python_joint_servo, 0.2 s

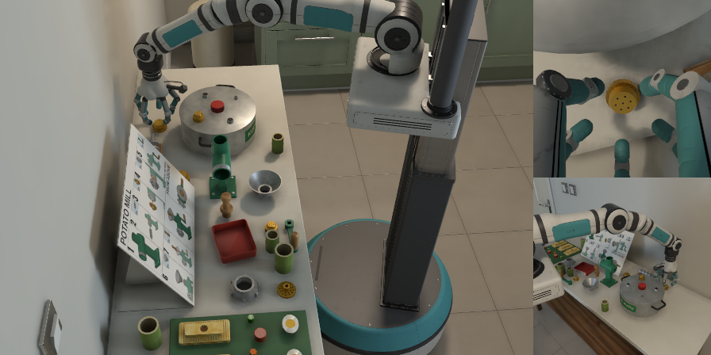R joints 2 80 43 0 57 -34, 776 -28 61, 0 0 -100, 85 52 0, 69, tips 0 -42 147, 41 -13 146, 25 34 146, -25 34 146, -40 -13 146. Torso joints 835. Base. Camera 154 1493 1380, 12 -70 -71, -98 -18 1
arm.servo_j([0.041, 1.400, 0.752, 0.006, 0.990, -0.597])
arm.gripper.move(0.069)
arm.move_thumb(0.000, -0.042, 0.147)
arm.move_index(0.041, -0.013, 0.146)
arm.move_middle(0.025, 0.034, 0.146)
arm.move_ring(-0.025, 0.034, 0.146)
arm.move_little(-0.040, -0.013, 0.146)
torso.move(0.835)
base.move(0.000, 0.000, 0.000)

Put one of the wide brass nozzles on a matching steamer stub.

arm.servo_j([0.041, 1.417, 0.745, 0.005, 0.974, -0.593])
arm.move_thumb(0.000, -0.042, 0.146)
arm.move_middle(0.025, 0.035, 0.146)
arm.move_little(-0.041, -0.013, 0.146)
